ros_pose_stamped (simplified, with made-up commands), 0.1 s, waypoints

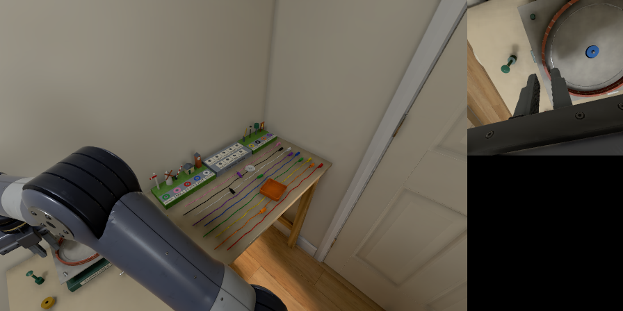R 540 278 892, 0 0 -100, 5 -100 0, 18. Base. Camera 6 97 1428, 59 -52 -62, -66 -75 0
pose: {position: {x: 0.5398, y: 0.2779, z: 0.8922}, orientation: {x: -1.000, y: -0.025, z: -0.003, w: 0.002}}
gripper: {position: 0.0178}
base: {forward: 0.0000, left: 0.0000, turn_left: 0.000}

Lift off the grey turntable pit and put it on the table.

pose: {position: {x: 0.5411, y: 0.2780, z: 0.8834}, orientation: {x: -1.000, y: -0.026, z: -0.003, w: 0.003}}
base: {forward: 0.0002, left: -0.0003, turn_left: 0.000}
